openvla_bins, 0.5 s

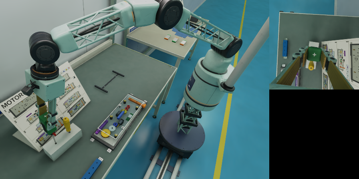R -380 139 723, -25 81 53, -81 -47 34, 41. Base. Camera 1705, 13 -72 -68

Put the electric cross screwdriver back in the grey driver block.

126 141 141 127 127 129 44 128 128 128
